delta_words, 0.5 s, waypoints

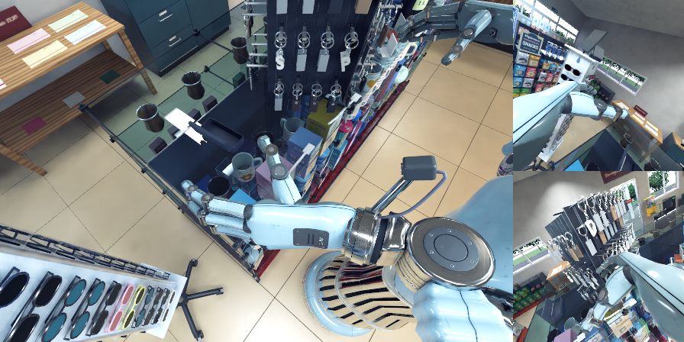R 349 329 492, -81 47 -34, -34 9 94, 108, tips 16 23 126, 25 155 127, 7 155 127, -11 156 122, -28 156 103. L -28 315 171, -22 39 89, 97 3 23, 103, tips 67 -62 120, 27 -181 113, 6 -183 122, -12 -170 118, -30 -157 102. Camera 1428, -5 87 49, 100 5 0

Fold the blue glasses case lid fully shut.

R right 0t502500500i500502500 L right 0 close 48t491422441i503478474m499465470r493464469l485481474
